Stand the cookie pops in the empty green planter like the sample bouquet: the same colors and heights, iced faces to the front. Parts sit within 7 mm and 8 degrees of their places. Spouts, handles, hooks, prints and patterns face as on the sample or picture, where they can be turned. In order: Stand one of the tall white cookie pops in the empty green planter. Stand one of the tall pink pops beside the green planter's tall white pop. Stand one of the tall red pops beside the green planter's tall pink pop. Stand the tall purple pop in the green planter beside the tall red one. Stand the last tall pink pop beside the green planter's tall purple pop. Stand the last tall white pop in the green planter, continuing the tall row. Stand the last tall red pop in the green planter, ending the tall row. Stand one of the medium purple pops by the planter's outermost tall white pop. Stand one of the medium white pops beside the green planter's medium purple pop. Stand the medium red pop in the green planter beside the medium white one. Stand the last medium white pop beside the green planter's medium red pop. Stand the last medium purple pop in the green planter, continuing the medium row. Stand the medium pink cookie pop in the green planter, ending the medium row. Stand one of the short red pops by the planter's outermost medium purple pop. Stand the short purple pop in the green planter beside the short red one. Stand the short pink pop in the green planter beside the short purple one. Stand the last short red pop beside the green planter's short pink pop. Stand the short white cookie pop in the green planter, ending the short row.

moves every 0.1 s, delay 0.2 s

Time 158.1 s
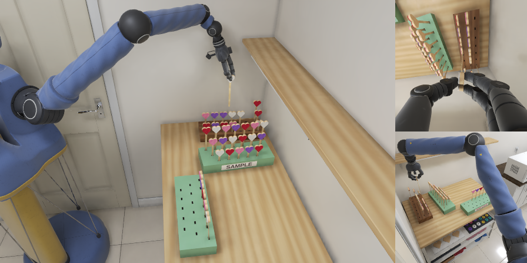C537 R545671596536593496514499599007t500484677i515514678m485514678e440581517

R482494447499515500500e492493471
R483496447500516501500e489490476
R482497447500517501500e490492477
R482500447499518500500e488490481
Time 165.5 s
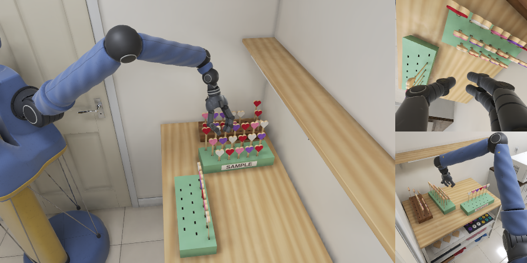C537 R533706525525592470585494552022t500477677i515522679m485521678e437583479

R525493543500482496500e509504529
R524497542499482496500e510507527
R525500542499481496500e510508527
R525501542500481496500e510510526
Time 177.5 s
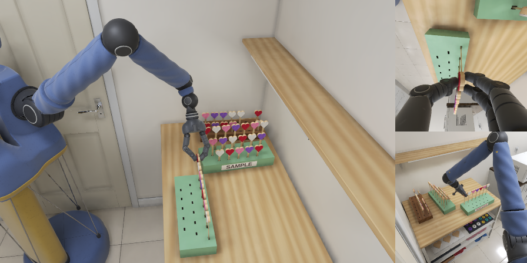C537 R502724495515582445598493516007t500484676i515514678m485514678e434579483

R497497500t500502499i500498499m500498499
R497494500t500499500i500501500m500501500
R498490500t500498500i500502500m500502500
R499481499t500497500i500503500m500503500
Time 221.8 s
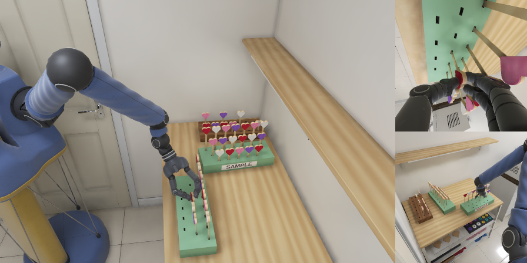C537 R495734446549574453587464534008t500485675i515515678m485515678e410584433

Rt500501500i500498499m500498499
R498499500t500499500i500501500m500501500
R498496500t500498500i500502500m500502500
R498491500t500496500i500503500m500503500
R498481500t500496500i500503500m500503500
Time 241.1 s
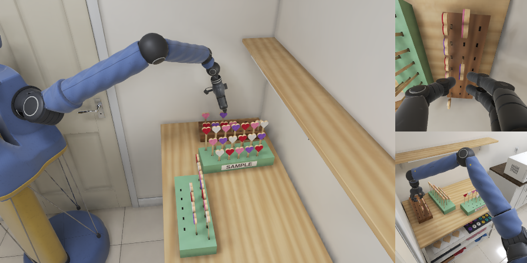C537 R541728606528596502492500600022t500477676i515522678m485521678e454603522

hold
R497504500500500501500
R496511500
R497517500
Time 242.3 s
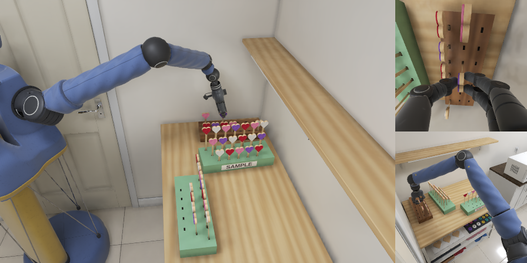C537 R541737606528596502492500600009t500483677i515514679m485515678e456608523

Rt500508496i500494497m500494497
R499497499t500509496i500493497
R499494499t500508497
R498489500
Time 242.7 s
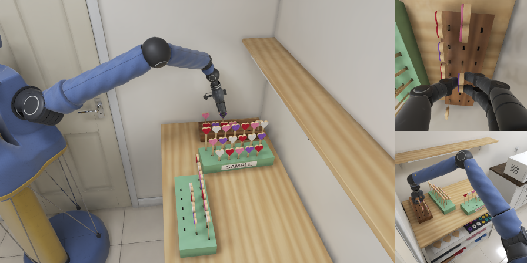C537 R541737606527596502492500600008t500484676i515514678m485515678e456608523

R498484500
R498479499
R499472499
R498466499500501500500
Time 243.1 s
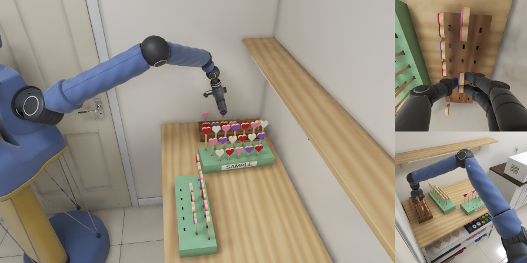C537 R541733606527596502492500600008t500484676i515514678m485515678e455606522

R491460497500504500500
R484455494500507499500
R475456487500508499500
R469459480500510500500
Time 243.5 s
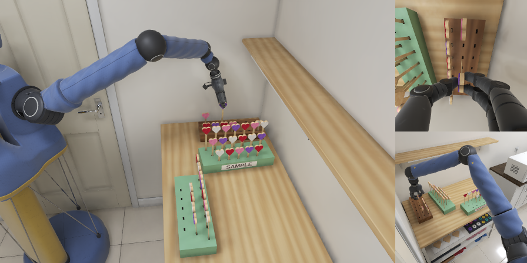C537 R539717606528596501496500600008t500484676i515514678m485515678e452600520

R465466474500512500500
R463472469500513500500e490486469
R464480463500513500500e492491465
R466487459500514500500e493495464
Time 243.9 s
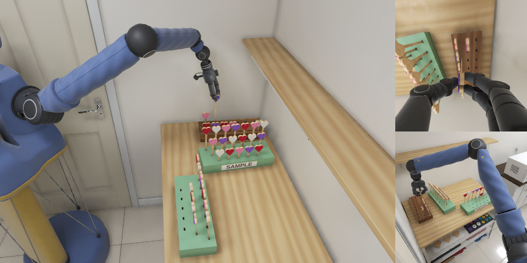C537 R525701596529596498512498599008t500484676i515514678m485515678e447591508

R468495455500516500500e488490468
R471500453500517500500e487491469
R473503452500518500500e487491471
R475506451500519500500e486491473
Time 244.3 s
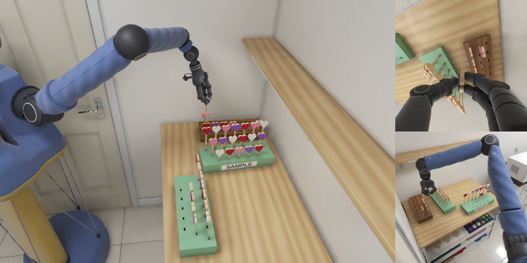C537 R512697578529595493533496594008t500484676i515514678m485515678e442586490

R477508451500519499500e488496472
R478510450500519499500e485492476
R481511449501519500500e486494475
R483510449501519500500e491503470
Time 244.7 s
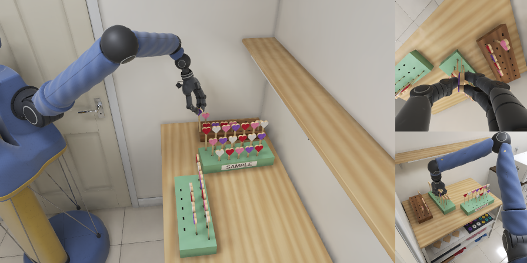C537 R503700559529595488555494584008t500484676i515514678m485515678e435582476

R486510448501519500500e494510468
R489510448500519499500e489503473
R491509447500518499500e486499477
R493507448500517500500e487502474
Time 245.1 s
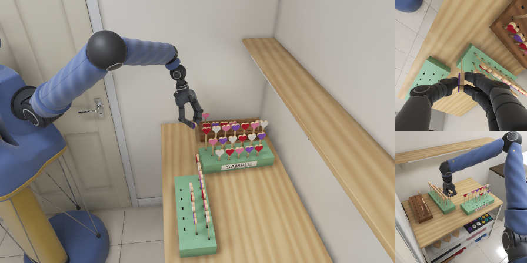C537 R495706534525595482578491562008t500484676i515514678m485515678e428581461

R494506447501516500500e488506472
R495507446500515499500e486506472
R495507447500514499500e485505474
R495507448500513499500e485504476
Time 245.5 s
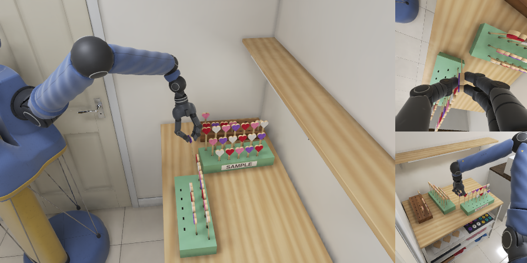C537 R493710510520595478591490540008t500484676i515514678m485515678e421581448

R495507451500511499500e486503478
R495508454500510500500e487504481
R496508460500508500500
R496509467500506499500
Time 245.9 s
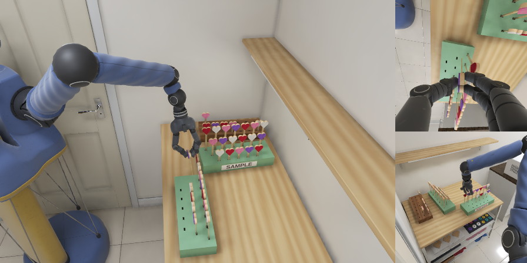C537 R492713490518595476596488524008t500484676i515514678m485515678e413582437

R497509475500504499500
R497508482499503500500
R498507489499503500500
R499505496
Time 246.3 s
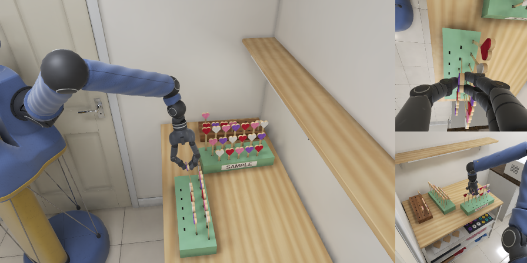C537 R490719474515595475598488514008t500484676i515514678m485515678e407584430

R499502499
hold
hold
hold
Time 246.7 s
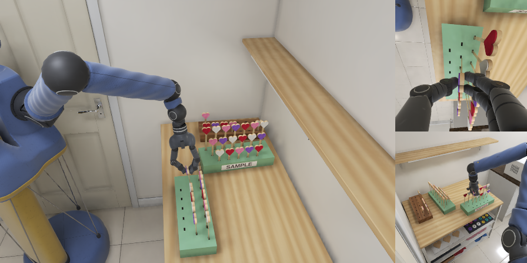C537 R490721472515595473599488512008t500484676i515514678m485515678e408585429

hold
hold
R499499501
hold
R499499501
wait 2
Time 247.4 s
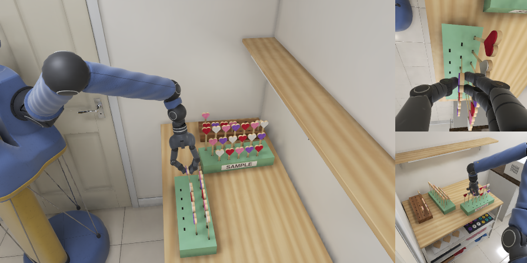C537 R490721472515595473599488512008t500484676i515514678m485515678e408585429

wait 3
R498502500
R497507500
R497509500
R498508500501500499500
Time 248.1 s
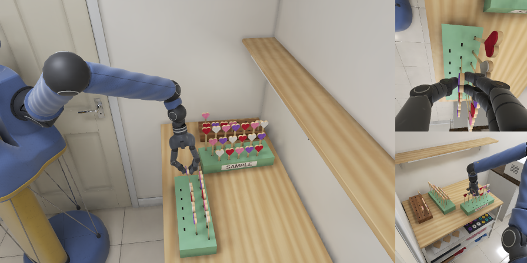C537 R490722472515595473599488512008t500484676i515514678m485515678e408585429

R499506500501498494500
R499506499501496489500
R499506499502495488500
R501508500503495489500
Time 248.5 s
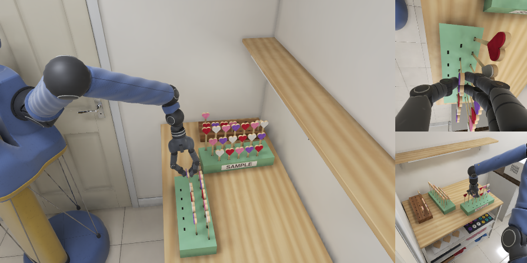C537 R490727472521594475597482514007t500485676i515514678m485515678e408587428

R502510500502496489500t500506498m500492497
R501512500502497489500
R501512501501497491500
R499511501501497493500
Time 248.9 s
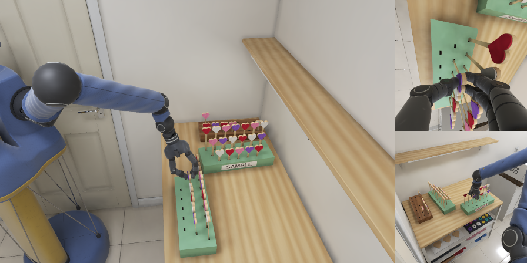C537 R492731472538590479592466520007t500485675i515515678m485516678e404589421

R499506501
R499501500500500498500
R499499500
hold
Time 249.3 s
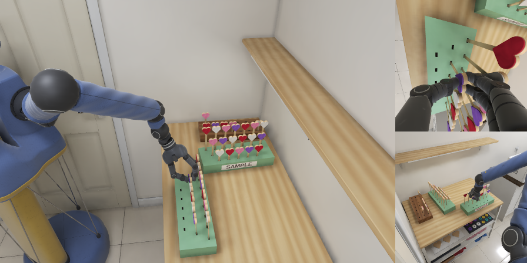C537 R492735472545587481589459522008t500486675i515515679m485517679e403592418

Rt500504499i500493497m500492497
Rt500501500i500498499m500497499
R498497500t500499500i500501500m500501500
R498495500t500498500i500502500m500502500
R499490501t500497500i500503500m500503500
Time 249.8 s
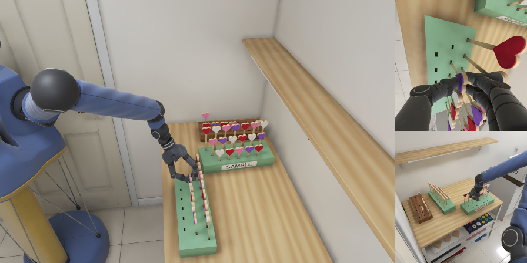C537 R492735472545587481588459522009t500485675i515516679m485517679e403592418

R499481501t500496500i500503500m500504500
R498474502i500503500
R495476510500498500500t500497500i500504499m500502499
R492481522499495501500t500497501i500502499
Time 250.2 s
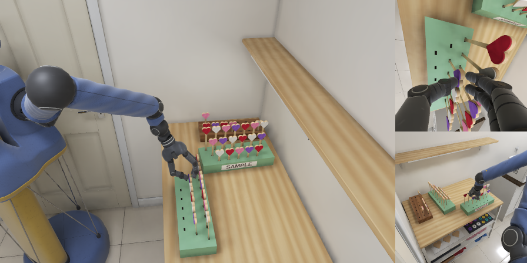C537 R492731472546587481588458522015t500482676i515519679m485520679e400590418

R489485534498493502500
R487486544497491502500
R488487549497489502500e520495520
R489489551497487502500t500499500
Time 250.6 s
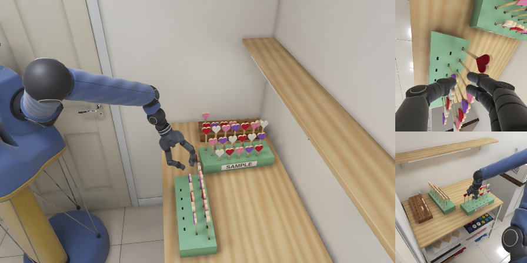C537 R488722483546587483587460530021t500478676i515522678m485522678e399586421

R491490551496486503500
R494492551496484504500
R499494551496483504500
R503496550496483503500e528508524
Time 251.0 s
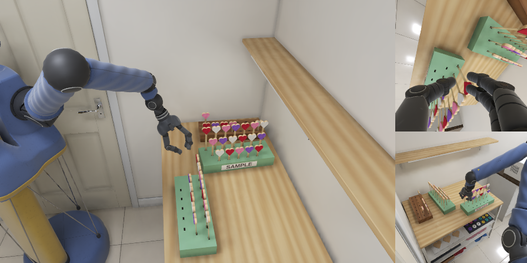C537 R484717506545588487580466549022t500477676i515522678m485522678e408583431

R507498548496483503500e528509525
R509498546496483503500e527510524
R511500544496483503500e527512522
R513501542496482504500e525512523
